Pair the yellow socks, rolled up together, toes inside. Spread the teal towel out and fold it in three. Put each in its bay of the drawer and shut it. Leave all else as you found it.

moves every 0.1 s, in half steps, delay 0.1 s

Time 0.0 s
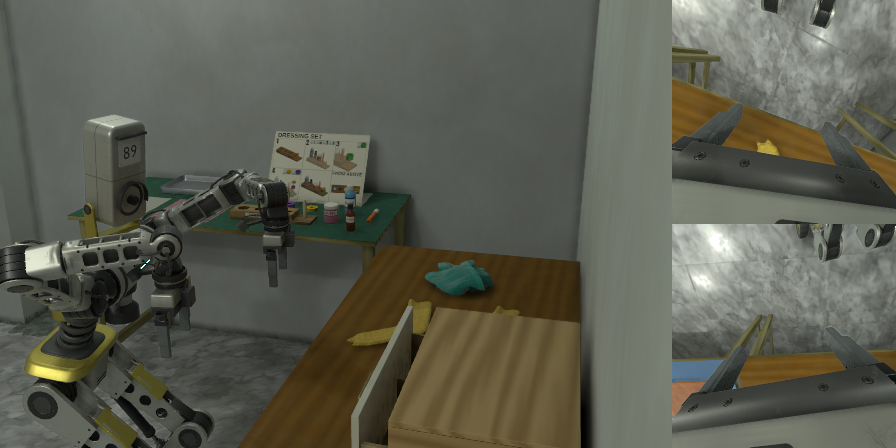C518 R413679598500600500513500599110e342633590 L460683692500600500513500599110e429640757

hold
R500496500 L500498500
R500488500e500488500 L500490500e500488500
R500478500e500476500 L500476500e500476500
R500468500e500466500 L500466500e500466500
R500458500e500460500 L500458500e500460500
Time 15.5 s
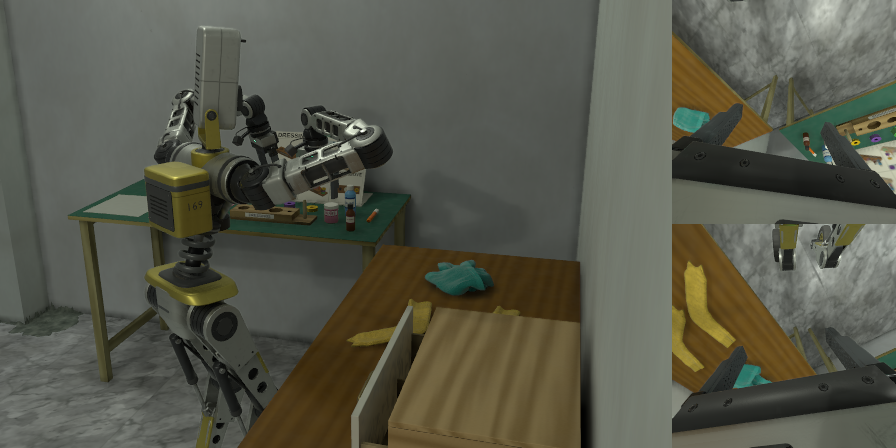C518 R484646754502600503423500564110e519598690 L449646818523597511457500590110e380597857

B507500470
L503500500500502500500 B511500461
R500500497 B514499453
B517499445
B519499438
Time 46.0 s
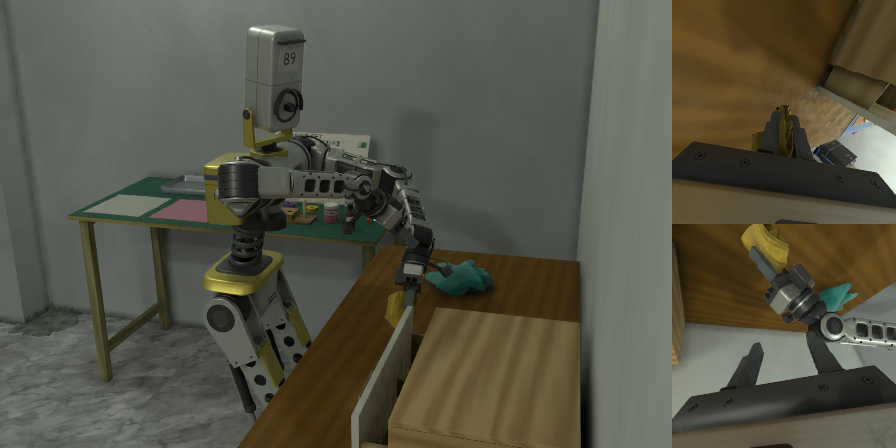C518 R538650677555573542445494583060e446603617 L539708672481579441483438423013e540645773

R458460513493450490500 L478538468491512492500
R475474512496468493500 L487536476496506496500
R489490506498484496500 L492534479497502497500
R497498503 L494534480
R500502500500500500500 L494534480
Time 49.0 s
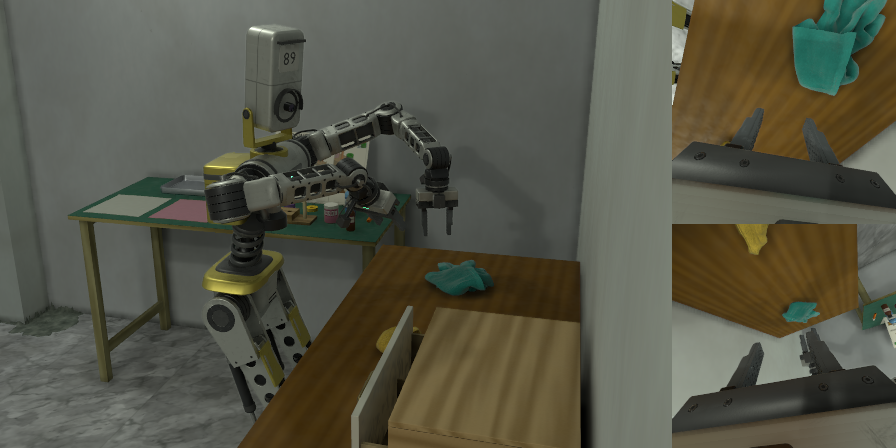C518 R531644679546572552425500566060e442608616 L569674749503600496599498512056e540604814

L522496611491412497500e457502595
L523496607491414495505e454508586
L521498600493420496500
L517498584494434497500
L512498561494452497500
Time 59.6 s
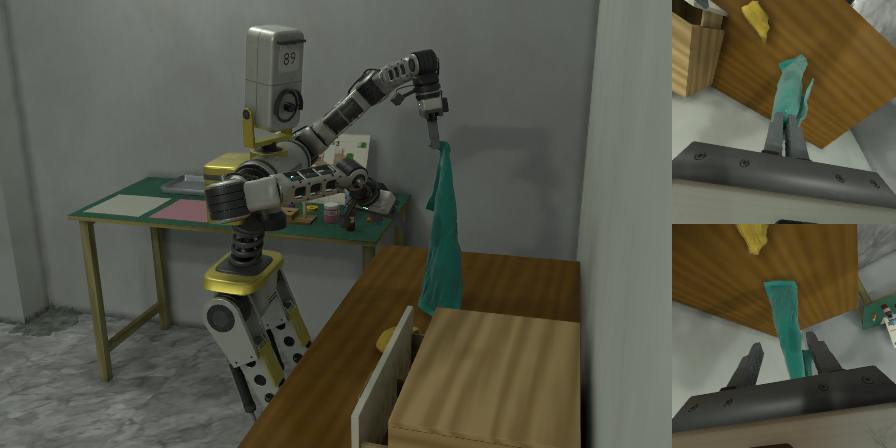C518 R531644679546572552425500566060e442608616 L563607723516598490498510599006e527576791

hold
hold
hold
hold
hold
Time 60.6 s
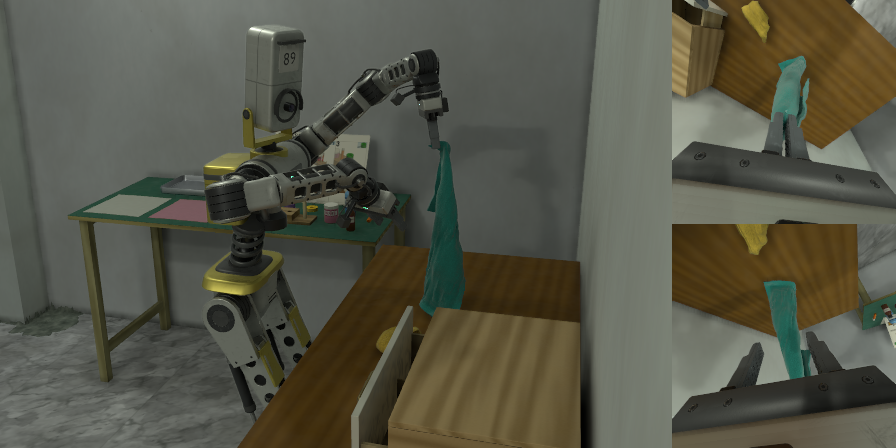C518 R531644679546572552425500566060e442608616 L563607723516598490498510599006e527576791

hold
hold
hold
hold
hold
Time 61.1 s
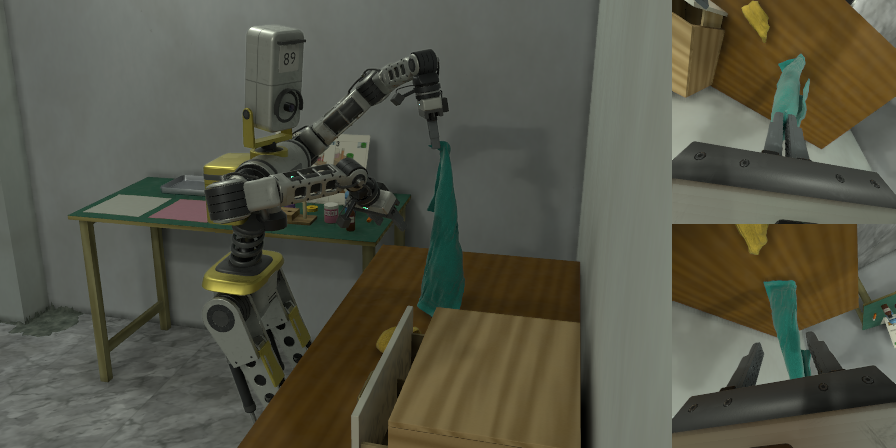C518 R531644679546572552425500566060e442608616 L563607723516598490498510599006e527576791

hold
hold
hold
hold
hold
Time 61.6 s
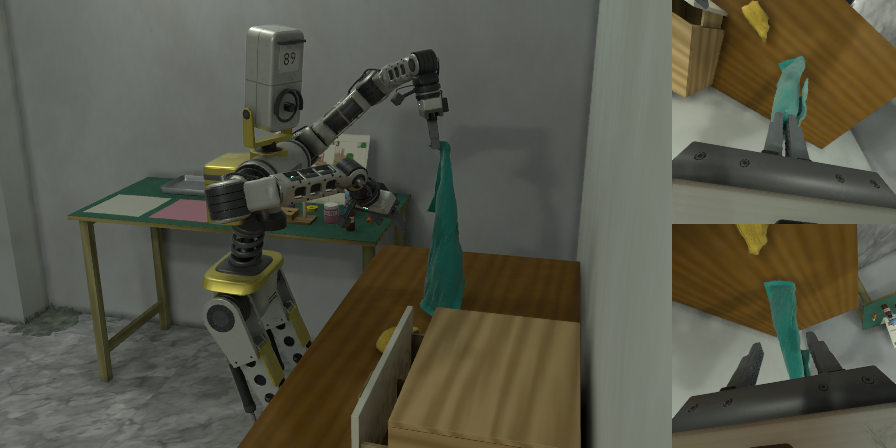C518 R531644679546572552425500566060e442608616 L563607723516598490498510599006e527576791

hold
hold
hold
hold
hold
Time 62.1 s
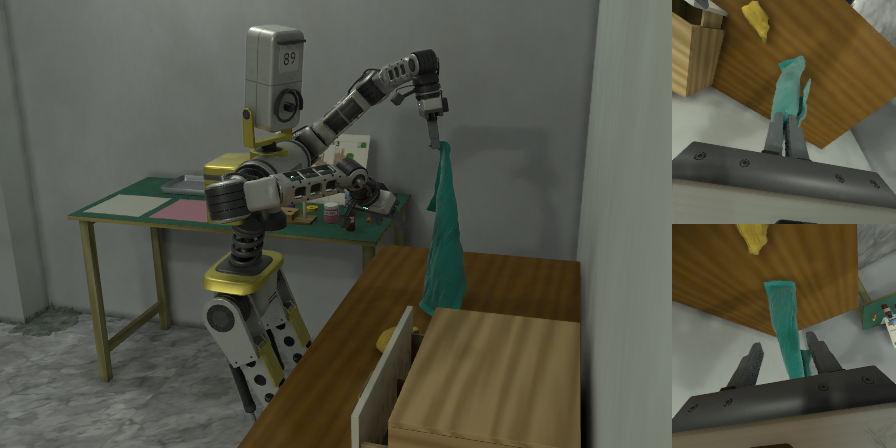C518 R531644679546572552425500566060e442608616 L563607723516598490498510599006e527576791

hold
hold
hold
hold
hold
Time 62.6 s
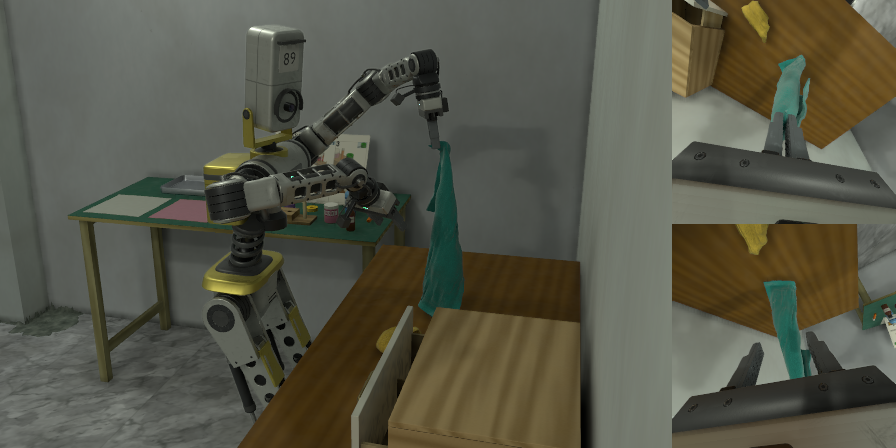C518 R531644679546572552425500566060e442608616 L563607723516598490498510599006e527576791

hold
R502498524500510500500
R503494552500520500497
R505490576500528500500 L499500501
R508488587501532499500e551418537
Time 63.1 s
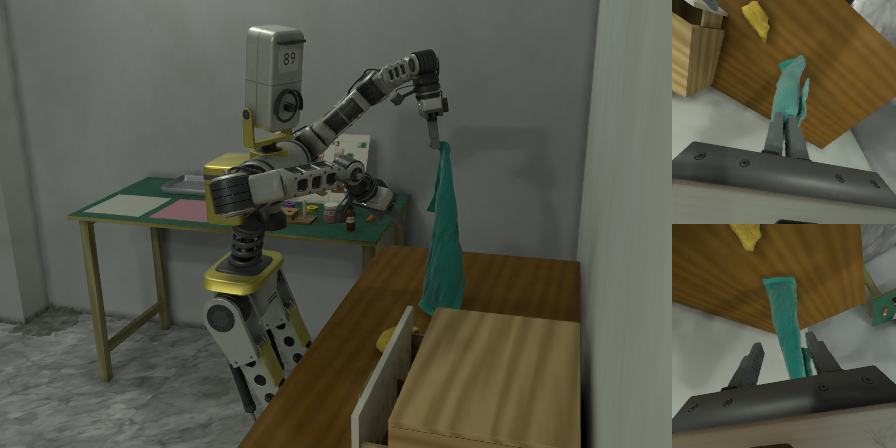C518 R532643688552572545434500575057e447602618 L563607723516598490498510599006e527576791

R515488592501532499500
R522488593501530499500
R528490593503528500500
R534492590503526500500e581428595
R536492587503524500500e577440602
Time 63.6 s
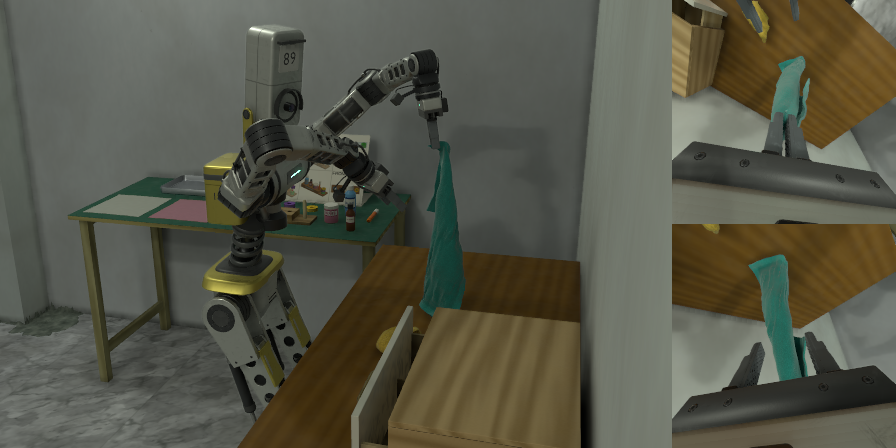C518 R538640713563571530456501590057e467578638 L563607723516598490498510599006e527577791

R536492584501522499500
R529494568501520499500
R520496549501514499500
R509496525
R502498507501502501500
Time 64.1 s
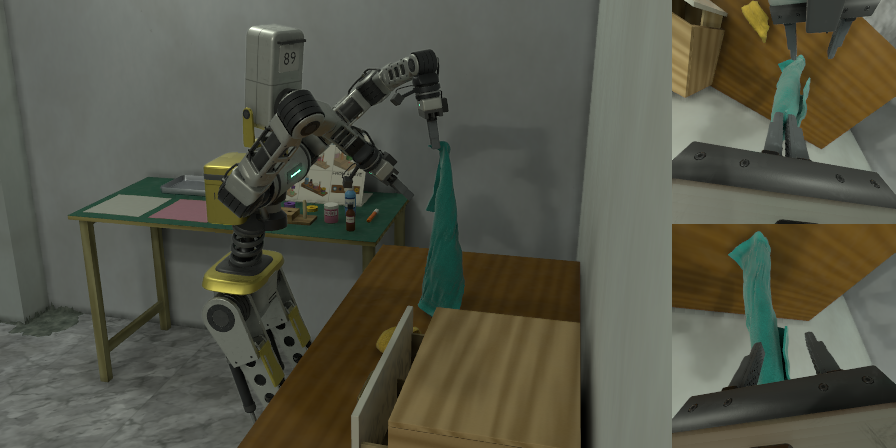C518 R545639729568570521470500595057e480571657 L563607723516598490498510599006e527576791

hold
R501500499500500500500
hold
hold
hold
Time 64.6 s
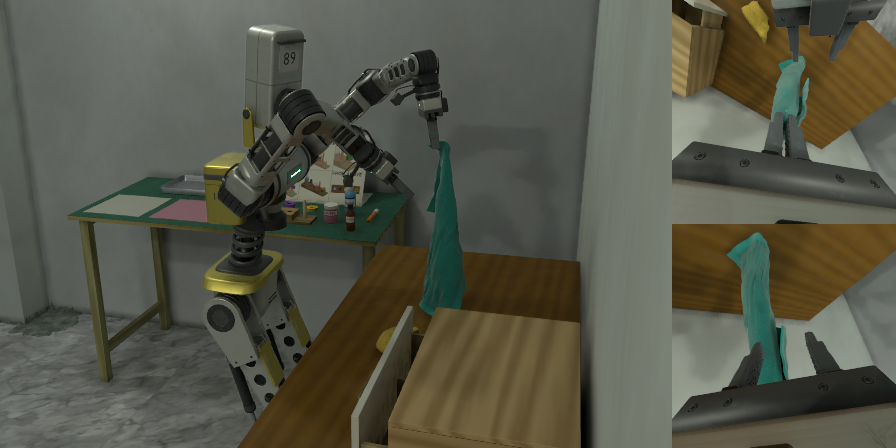C518 R545639729567571521470500595057e480571657 L563607723516598490498510599006e527576791

hold
hold
hold
hold
hold
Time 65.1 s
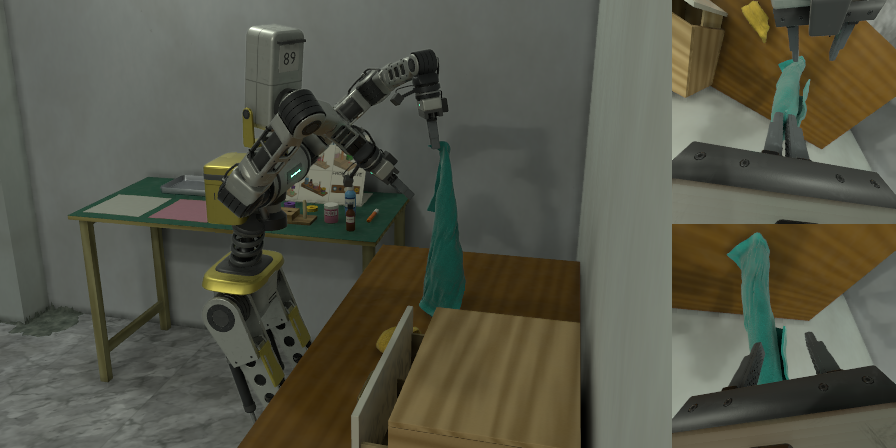C518 R545639729567571521470500595057e480571657 L563607723516598490498510599006e527576791

hold
hold
hold
hold
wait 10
R517516505500500500490
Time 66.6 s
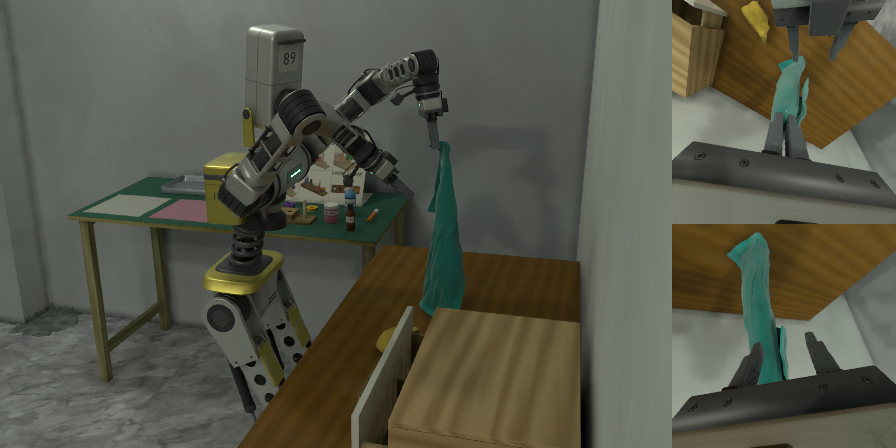C518 R545639729567571521470500595057e480571657 L563607723516598490498510599006e527576791

R537530513500500500480
R547538517e540520530
R549538518e539520531
R544534517
R543528516
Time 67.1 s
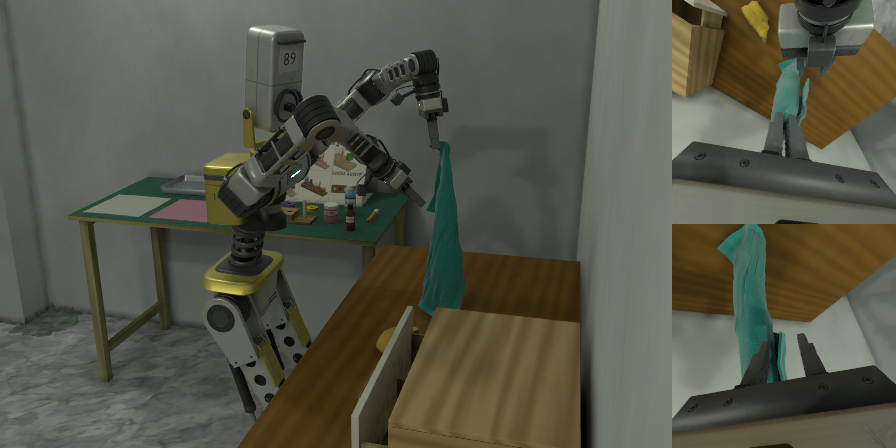C518 R555647733567571521470500595037e488575663 L563607723516598490498510599006e527577791

R540522513
R534516510500500500487
R521510506
R509506503500500500488
R504502501
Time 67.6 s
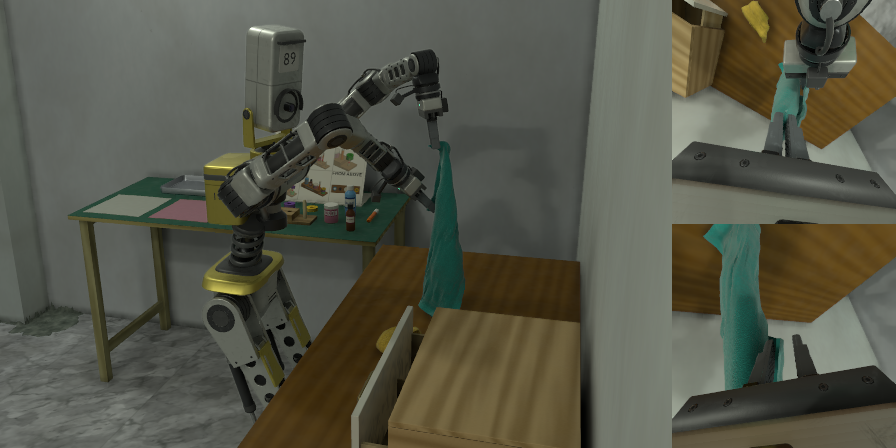C518 R564652735567571521470500595012e495581667 L563607723516598490498510599006e527576791

R503500500500500500488
R504502501
hold
R503502500
hold
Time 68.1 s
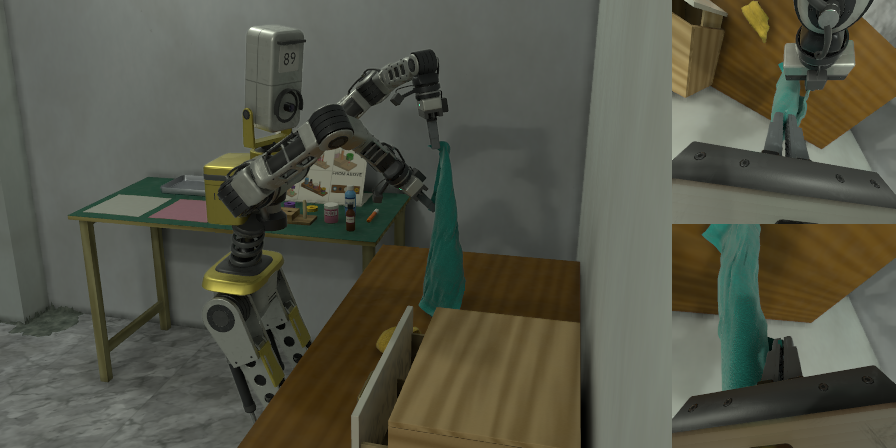C518 R565652736567571521470500595003e496581668 L563607723516598490498510599006e527576791

R500500500
hold
hold
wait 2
R482486499493500499500 L516492501492488500500
R462470494486500498500e471462511 L531486502480474501500
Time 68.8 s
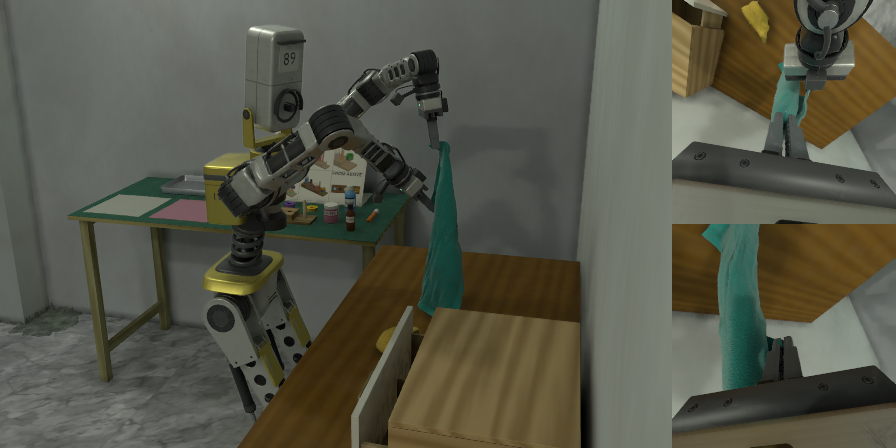C518 R565652736567571521470500595003e496581668 L563607723516598490498510599006e527576791

R448454476480500498500e452450501 L544480503472464501500e501500520
R451444453474500498500e443450485 L551478504469458501500
R464440433473500499500e440460468 L551476501469456501500
R481440421476500499500e442472459 L548478501470458502500
R500440418479500499500e449484455 L544482503473464502500
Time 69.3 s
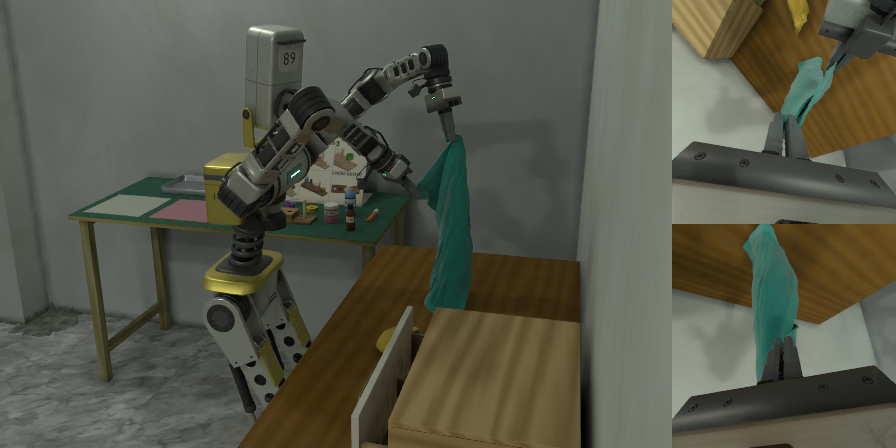C518 R553638725569572507470520593003e480569663 L575602723522593472463535586006e528577796

R516440416479500499500e459492459 L540482502477468501500
R526440417482500499500e468500464 L537484502479470499500
R530438418482500499500 L534484502479472499500
R536438424483500498500 L535484503479472499500
R540436431483500498500 L535484503480472501500
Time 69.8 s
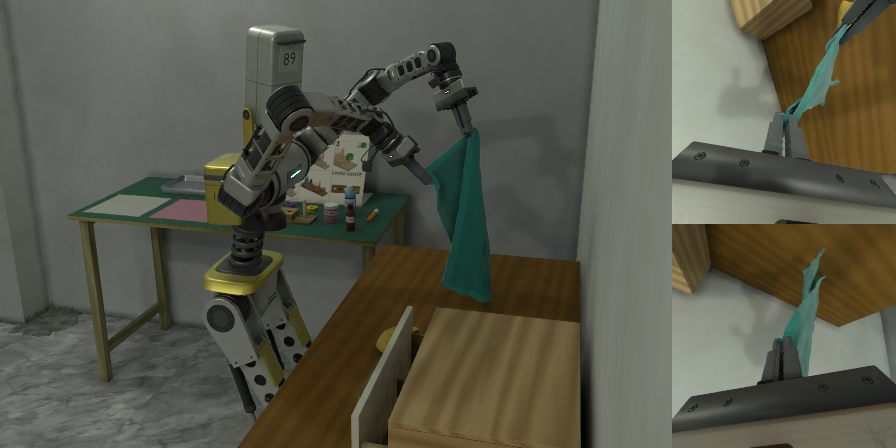C518 R559622703569572495470536588003e472569653 L585597724531586460441550563006e529578799

R551436441483500498500 L534486502480472501500
R559434449483500498500e516498515 L533486503480474501500
R564432456483500498500e523498525 L533486503482474499500
R564432459483500498500e531502529 L533486503483474500500
R563434460483500498500e533506532 L530486503483476500500
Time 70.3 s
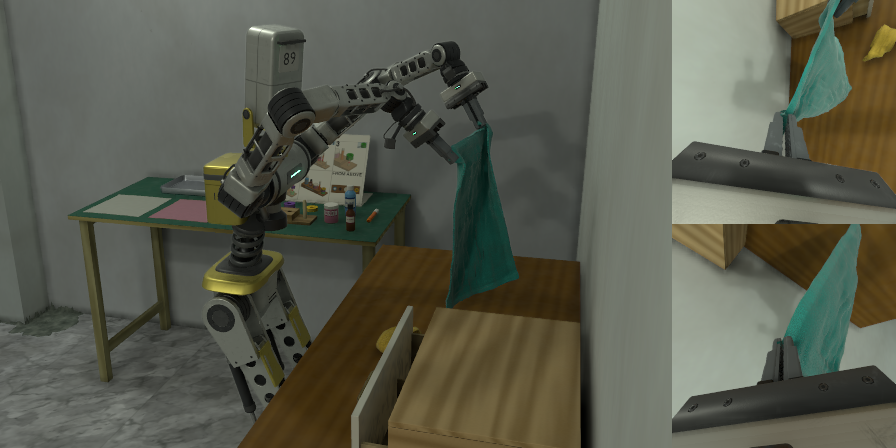C518 R573604688570570485470548582003e477570656 L594593724541579454428559536006e529579800

R558438462486500498500e534506534 L527488503483476500500
R547452470489500497500 L523490505487480499500
R535464478491500497500 L516492504492486500500
R518480484494502497500 L510496504
hold
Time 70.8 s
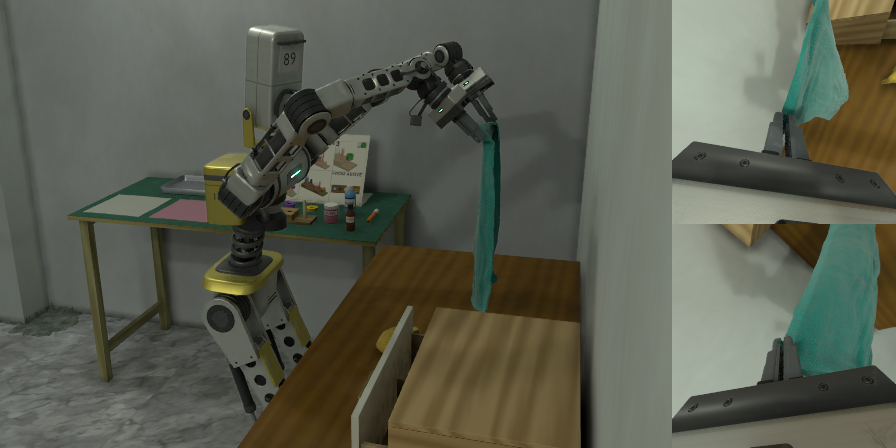C518 R586592681570568479469556577003e484572663 L600590724548573452423561516006e529579800

hold
hold
hold
hold
hold
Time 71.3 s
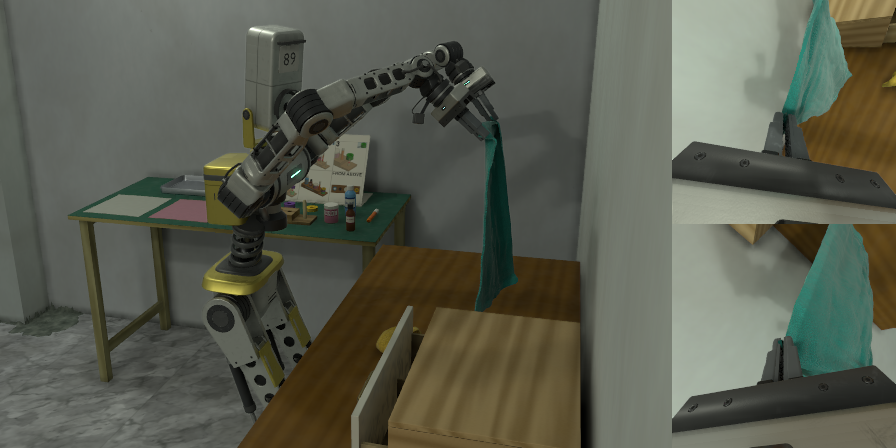C518 R586591681571568478470556577003e484572663 L600590724548573451423561515006e529579800

hold
hold
hold
hold
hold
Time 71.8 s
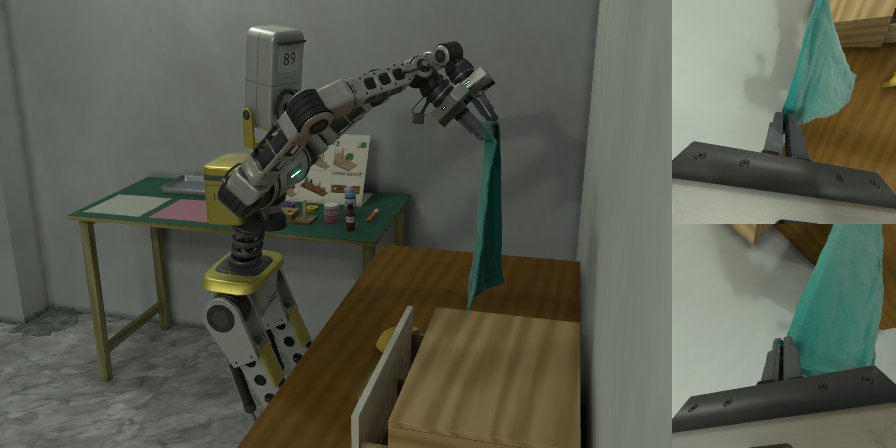C518 R586591681571568478470556577003e484572663 L600590724548573451423561515006e529579800

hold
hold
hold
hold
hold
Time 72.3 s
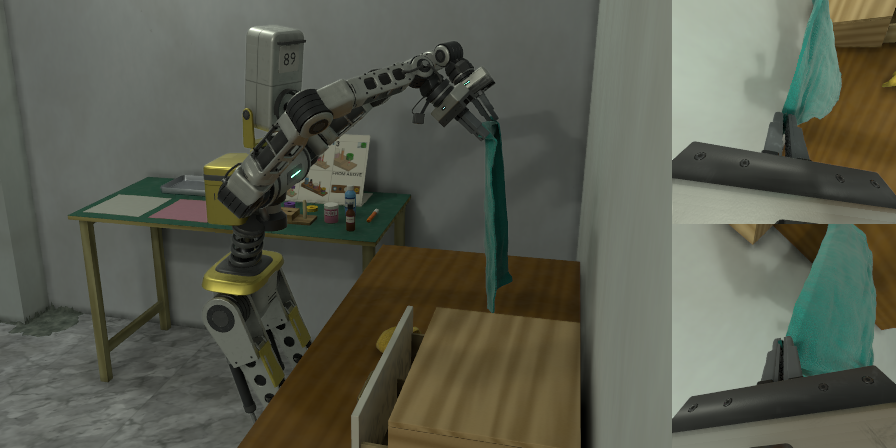C518 R586591681571568478470556577003e484572663 L600590724548573451423561515006e529579800

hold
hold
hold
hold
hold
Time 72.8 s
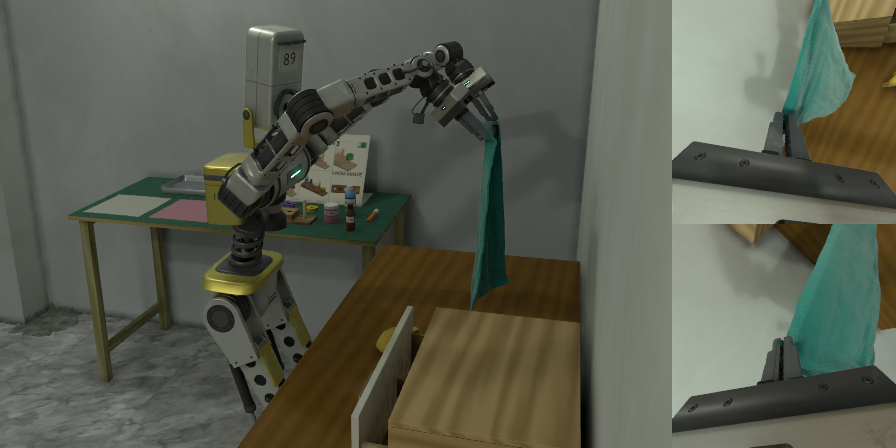C518 R586591681571568478470556577003e484572663 L600590724548573451423561515006e529579800

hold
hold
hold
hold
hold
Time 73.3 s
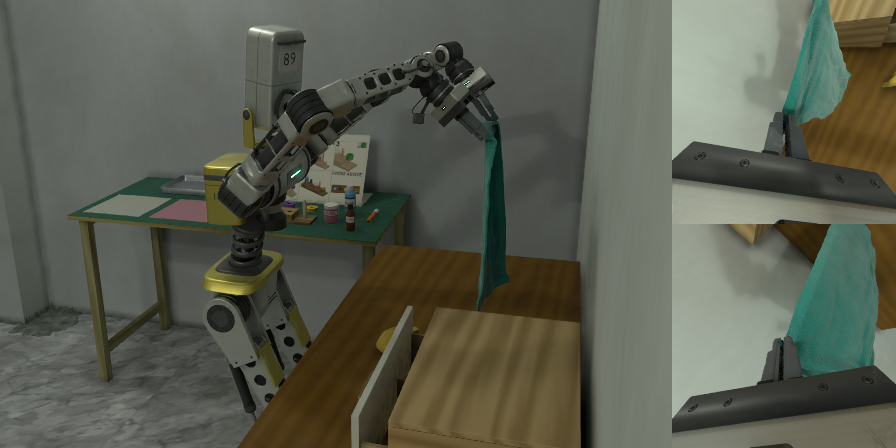C518 R586591681571568478470556577003e484572663 L600590724548573451423561515006e529579800

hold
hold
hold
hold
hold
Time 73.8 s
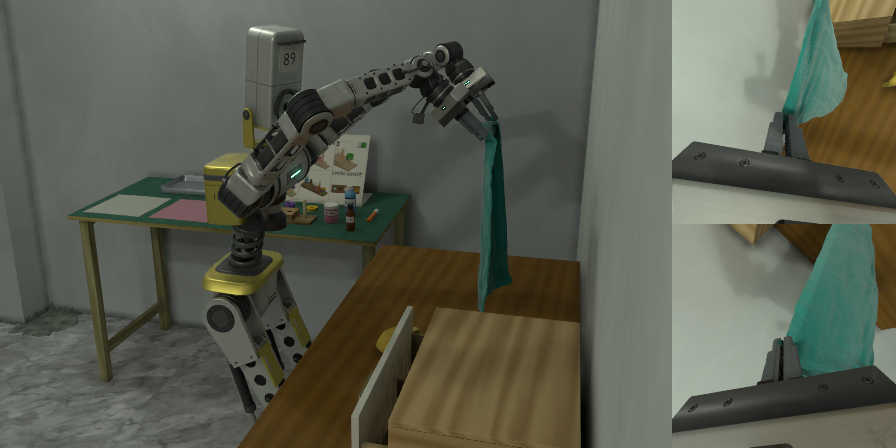C518 R586591681571568478470556577003e484572663 L600590724548573451423561515006e529579800

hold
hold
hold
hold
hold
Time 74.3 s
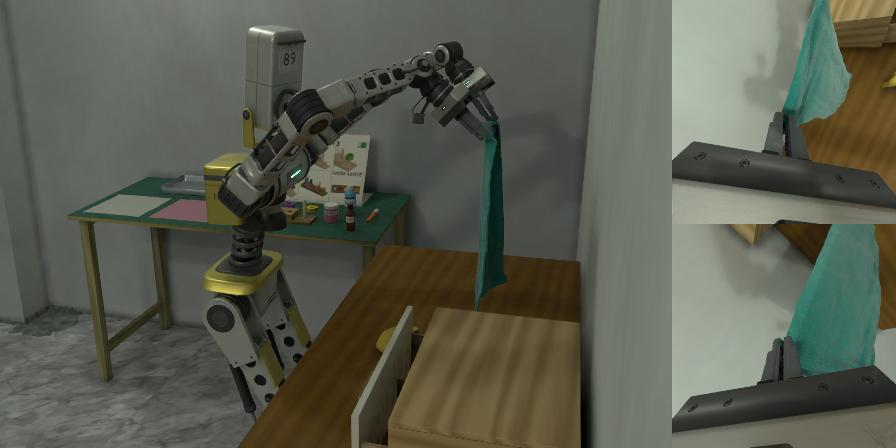C518 R586591681571568478470556577003e484572663 L600590724548573451423561515006e529579800

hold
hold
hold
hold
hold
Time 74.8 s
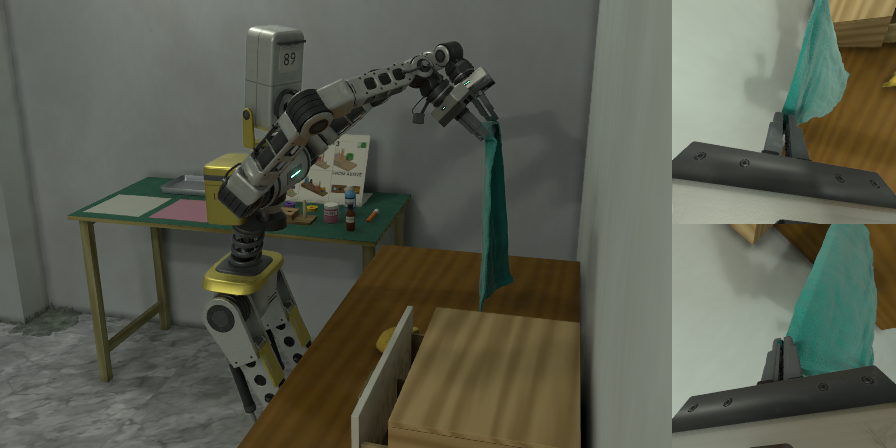C518 R586591681571568478470556577003e484572663 L600590724548573451423561515006e529579800

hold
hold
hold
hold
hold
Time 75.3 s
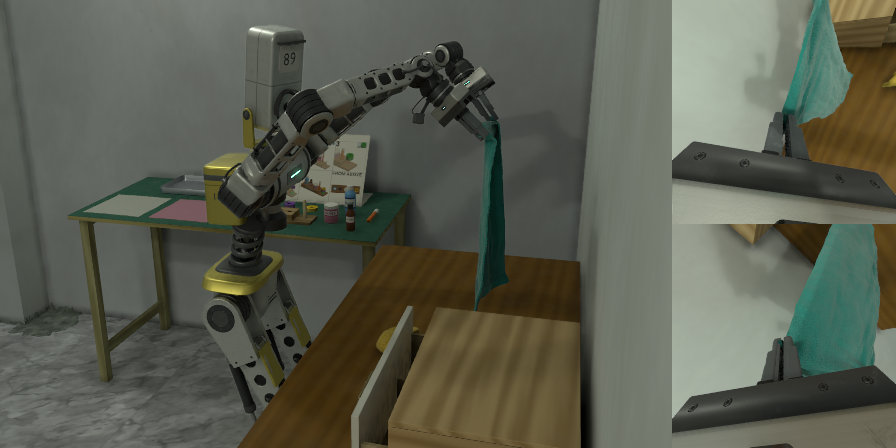C518 R586591681571568478470556577003e484572663 L600590724548573451423561515006e529579800

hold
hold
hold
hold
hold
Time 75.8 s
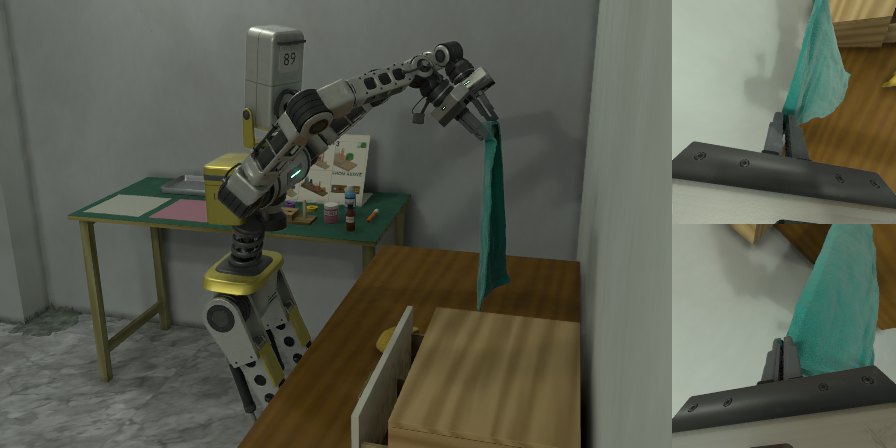C518 R586591681571568478470556577003e484572663 L600590724548573451423561515006e529579800

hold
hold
R527504492497502494500 L528510505501500493500
R555514489495502490500 L557518501501500487500
R584526486495502487500 L588530500501502482500
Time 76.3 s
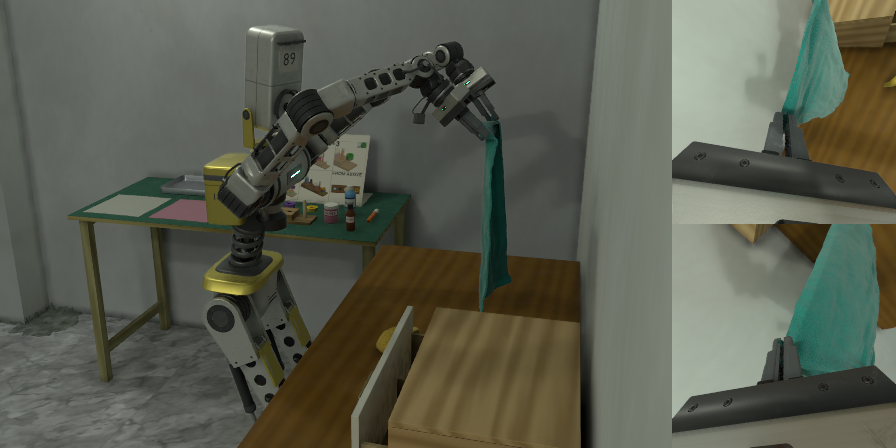C518 R589592681572566478471557577003e488574665 L603591724550571451425564515006e531581799

R596536486495502485500e556542534 L600540499501504479500e529538467
R575558494495502487500e545538523 L579564506501504482500e527540498
R538580500e523526502 L541586514500506489500e521538536
R486594512500500503500e495506476 L489598526501506499500e509526572
R444596516503500511500e475488463 L447600530503506506500e497514588
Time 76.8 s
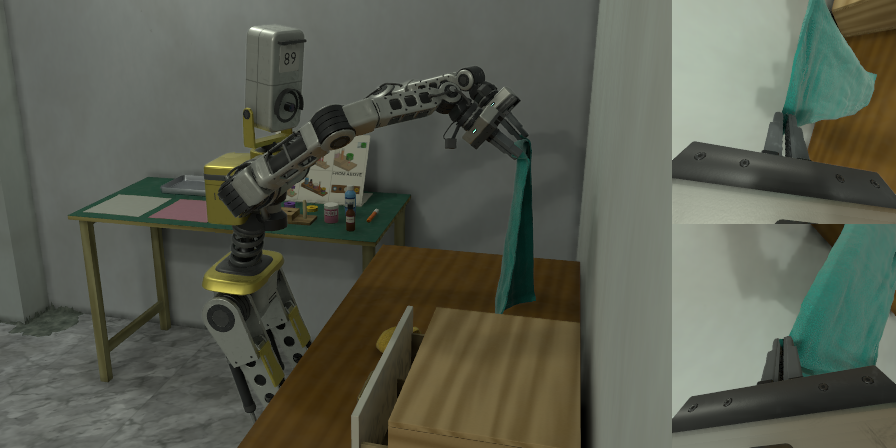C518 R606608681576560476475561575003e496582668 L620607724556563447434573518006e537591802

R421594519506502517500e471482461 L426598532503506511500e490510587
R418596519506502520500e475488468 L422600533505508515500e488514574
R420600521506502520500e481494474 L425604533506508520500e490520563
R420602521506502520500e487498476 L423606532506508522500e493524554
R418600519506502522500e496514469 L420606532506508525500e493526548
